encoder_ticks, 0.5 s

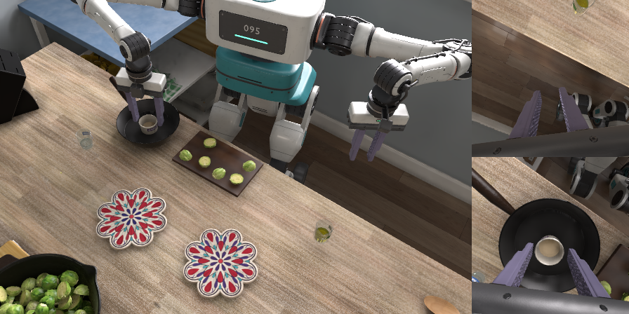R joints 113 54 -107 119 -78 85 -128, 391 -228 51, 0 0 -100, -17 99 0, 66. L joints 139 80 -119 116 106 -104 56, 349 390 128, 0 0 -100, 34 -94 0, 35. Torso joints 195. Base. Camera 1140 329 978, -60 -22 -77, -37 93 3
3336,2667,825,3400,1164,3017,591,66,3633,2962,697,3368,3252,861,2680,35,195,0,0,2048

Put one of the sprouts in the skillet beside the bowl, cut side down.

3360,2407,862,3297,1251,2985,901,39,3633,2963,697,3369,3252,861,2680,35,195,0,0,2048
